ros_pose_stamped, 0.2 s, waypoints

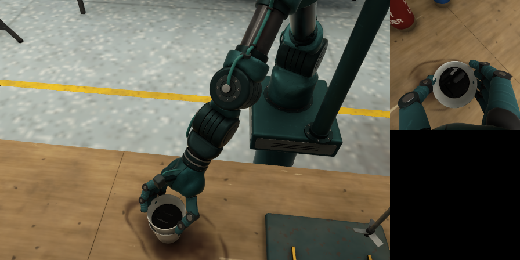R 369 547 106, 40 42 -82, 78 -62 6, 79, tips 0 -50 144, 35 35 146, 12 47 147, -12 47 147, -35 41 146. Camera 270 884 771, 7 -67 -74, -99 -11 1
pose: {position: {x: 0.3689, y: 0.5471, z: 0.1055}, orientation: {x: -0.855, y: -0.421, z: -0.285, w: 0.106}}
gripper: {position: 0.0788}
thumb: {thumb_x: 0.0000, thumb_y: -0.0500, thumb_z: 0.1441}
index: {index_x: 0.0345, index_y: 0.0349, index_z: 0.1459}
middle: {middle_x: 0.0115, middle_y: 0.0469, middle_z: 0.1471}
ring: {ring_x: -0.0115, ring_y: 0.0471, ring_z: 0.1470}
little: {little_x: -0.0345, little_y: 0.0412, little_z: 0.1463}

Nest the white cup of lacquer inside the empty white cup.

pose: {position: {x: 0.3689, y: 0.5471, z: 0.1054}, orientation: {x: -0.855, y: -0.420, z: -0.285, w: 0.107}}
gripper: {position: 0.0791}
thumb: {thumb_x: 0.0000, thumb_y: -0.0502, thumb_z: 0.1442}
index: {index_x: 0.0345, index_y: 0.0364, index_z: 0.1459}
middle: {middle_x: 0.0115, middle_y: 0.0460, middle_z: 0.1471}
ring: {ring_x: -0.0115, ring_y: 0.0463, ring_z: 0.1470}
little: {little_x: -0.0345, little_y: 0.0415, little_z: 0.1462}
